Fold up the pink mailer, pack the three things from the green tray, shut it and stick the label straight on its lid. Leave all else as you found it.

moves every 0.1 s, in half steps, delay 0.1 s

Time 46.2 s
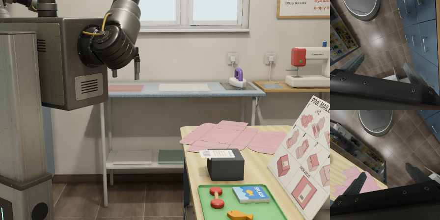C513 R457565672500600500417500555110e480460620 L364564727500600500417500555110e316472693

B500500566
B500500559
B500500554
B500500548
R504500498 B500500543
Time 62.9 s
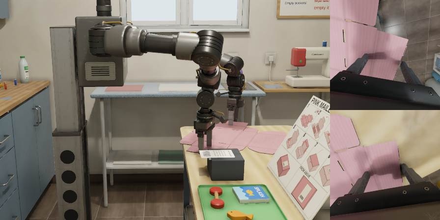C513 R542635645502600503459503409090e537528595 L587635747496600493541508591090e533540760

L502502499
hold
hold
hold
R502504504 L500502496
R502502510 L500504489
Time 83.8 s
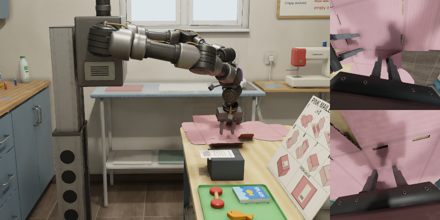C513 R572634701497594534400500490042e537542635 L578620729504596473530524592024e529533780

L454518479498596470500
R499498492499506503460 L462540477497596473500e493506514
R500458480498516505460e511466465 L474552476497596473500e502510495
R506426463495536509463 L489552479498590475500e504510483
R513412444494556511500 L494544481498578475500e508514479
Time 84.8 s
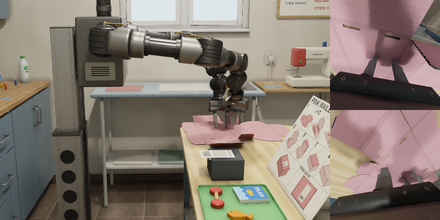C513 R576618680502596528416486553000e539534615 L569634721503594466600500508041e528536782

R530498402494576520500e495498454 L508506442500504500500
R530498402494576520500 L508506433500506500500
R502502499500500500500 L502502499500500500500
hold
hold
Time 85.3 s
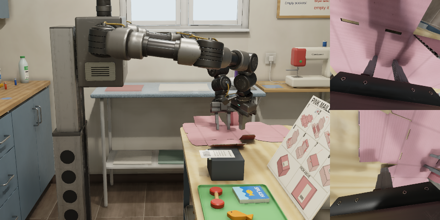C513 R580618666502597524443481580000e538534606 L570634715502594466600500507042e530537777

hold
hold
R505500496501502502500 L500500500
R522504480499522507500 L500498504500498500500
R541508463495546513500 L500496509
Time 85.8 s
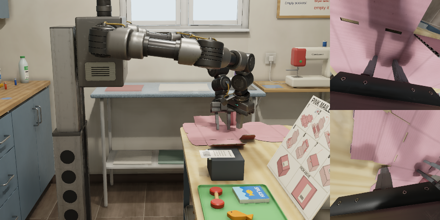C513 R580618668502597524440482578000e539534608 L570634716502594466600500507042e530537777

R552518454492560517500 L501494513500496500500
R550524459492560517500 L500494511
R534536479493554514500
R517538499494544511500 L499498503
R504530509496526506500
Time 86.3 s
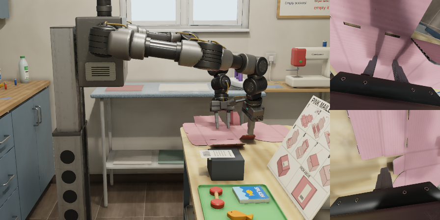C513 R590624660499598519482481597000e539537619 L570633718503594466600500509042e529536779

hold
R500502500500502500500
hold
hold
hold
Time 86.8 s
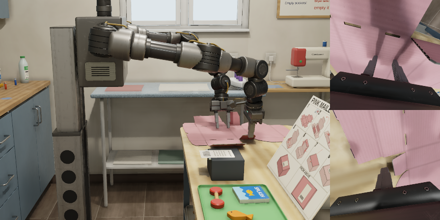C513 R591626661498598518491482598000e539540625 L570633718503594466600500509042e529536779

hold
R498500501
R496500502
L498500501
hold
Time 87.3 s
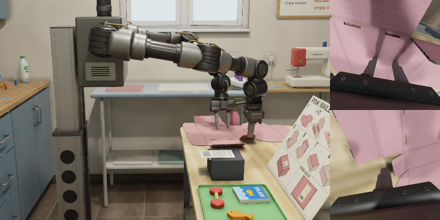C513 R590626661498598518490482598000e539540624 L570633718503594466600500509042e529536779

hold
hold
hold
R500500500
Re496516511
Re496522515
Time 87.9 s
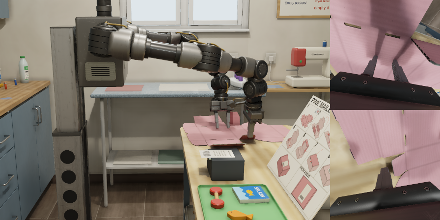C513 R590626661498598518491482598000e539540624 L570633718503594466600500509042e529536779

Re494524516
hold
Re495516513
hold
Re495516509
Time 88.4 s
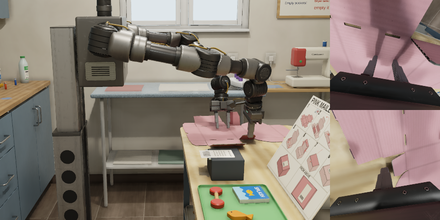C513 R591626661499598518490482598000e538544627 L570633718503594466600500509042e529536779

hold
Re496516502
L500498500
Re496520495
hold
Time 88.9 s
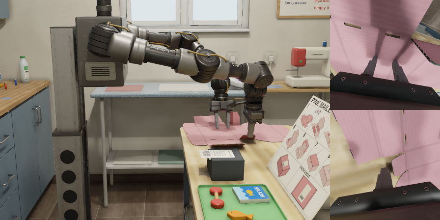C513 R590626661498598518491482598000e537547628 L570633718503594466600500509042e529536779

Re493526490
Re492526492
Re491532493
Re490530498
Re488534498
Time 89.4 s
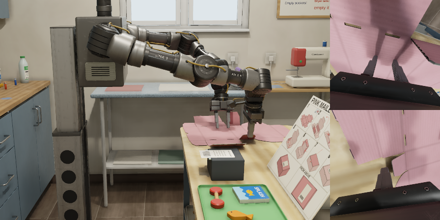C513 R590626661498598518490482598000e535552626 L570633718503594466600500509042e529536780

Re487534501 L500500500
Re485538506
Re482540510
Re480540515
Re480540520
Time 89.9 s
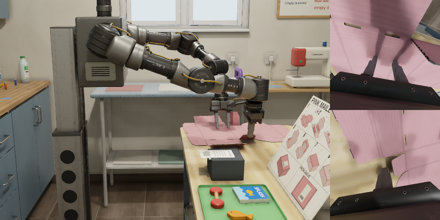C513 R590626661498598518491482598000e532561627 L570633718503594466600500509042e529536779

R498504505e481536521 L500504500500498500500
R498512512497502499500 L497510499
R499514518 L497516499
R499514518500500500500 L497518499
R498504520504500500500 L500518500
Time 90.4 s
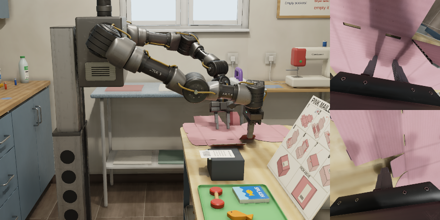C513 R590627663498598517491482598000e528568631 L570634718503594466600500510042e529537779

R500490526505500502500 L500520500
R500480535504500500500
R498476546
R499478553503500501500
R499480559
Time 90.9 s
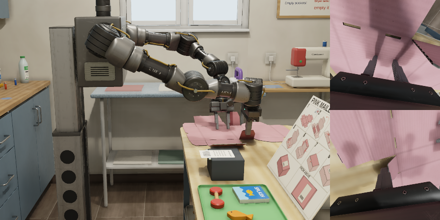C513 R589625670499598520491480598000e528567634 L570634718503594466600500510042e529537779

R498490562505500502500
R498504566
R496520567504500500500
R496538567
R497550558
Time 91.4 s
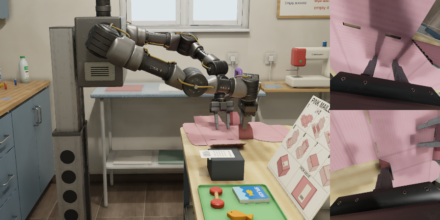C513 R588623684498597523491477597000e528564642 L570634718503594466600500510042e529537779

R500554541
R501544523
R502530510
R503498503
R503458497e507488495
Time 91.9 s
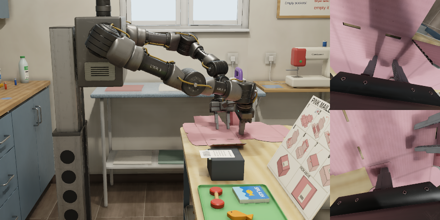C513 R587633693498597523491477597000e526565646 L570634718503594466600500510042e529537779

R504436498489500500500e510472509
R504436505469500498500
R503472507453498497500 L500508500
R503522497444500496500 L498490501
R504556474448500496500e487474556 L498480501
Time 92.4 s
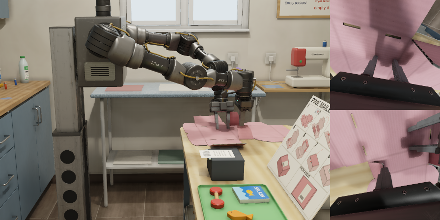C513 R587622694499600507491493599000e528558652 L570634718503594466600500510042e529537779

R504560459459500496500e483496540
R505540456476500495500e487520510
R503524457e493536483 L498498496
R504512459e497542464 L502498490
R503506462500502500500e497540462 L505500481500502500500
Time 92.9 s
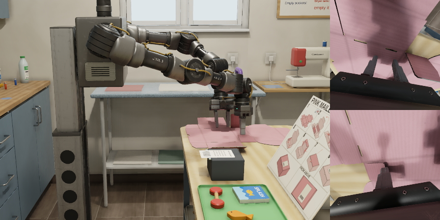C513 R588632687502598479491521597000e525558658 L569632718503594466600500510042e529535780

R501506456500504500500e499538461 L505502465500504500500
R500504445500506500500e496540456 L505500452500504500500
R499504437498506501500e495540454 L507500445500506500500
R500504435498506501500 L508500444500506500500
R499506444498506501500 L507500451500506500500
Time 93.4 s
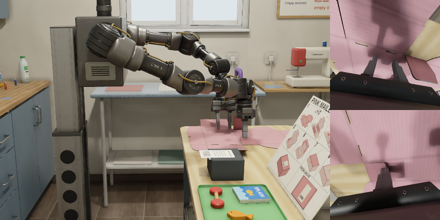C513 R588632676502598479494521598000e525567648 L571632710502594466600500507042e531536773

R499506457 L506500463
R497502477501502502500 L503504477
R496498500 L502514490
R479480518 L501522497
R455452526 L500528500
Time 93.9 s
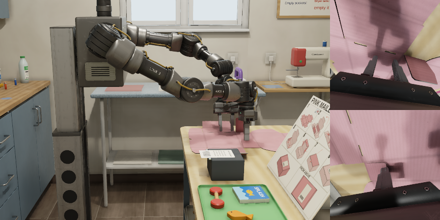C513 R588632668500598479497521598000e524572643 L572632702501594466600500504042e533537765

R443444518500498500500e443564534 L498522501
R453462507500494500500e447558523
R471484498499492503500e459550500
R478494501499488503500e467544479
R484498503501490502500e478534475
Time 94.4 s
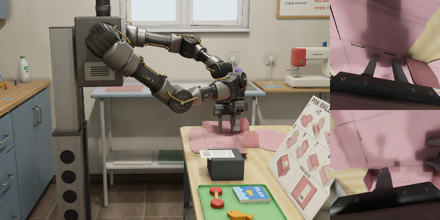C513 R578623671502598480494520598000e513584648 L572634702502594465600500504041e532539764

R487500506e489520481
hold
hold
hold
hold
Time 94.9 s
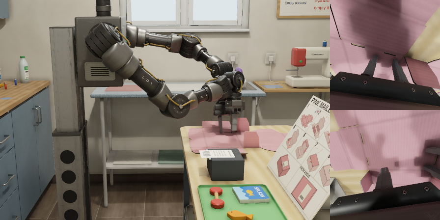C513 R575623672502598480489520597000e510588644 L572634702502594466600500504041e533539764

hold
R504502500
hold
R504502500
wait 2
R500502500500498500500 L496528502501502502500
R500502500500496500500 L496536502
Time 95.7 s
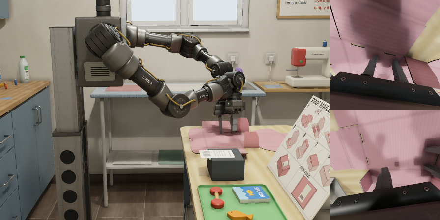C513 R575623672502598480489520597000e510588644 L572634702502594466600500504041e532539764

R500502500 L496538502
hold
hold
hold
hold
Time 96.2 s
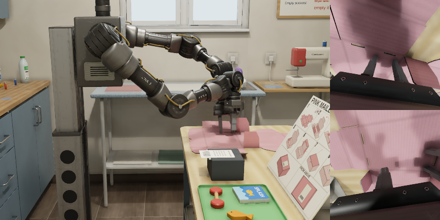C513 R574622672502598480488520597000e510588644 L572634702502594465600500504041e532539764

hold
hold
R509506500
R511506500
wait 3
R501502502501498502500 L494548502503504501500
Re499504494 L494556502
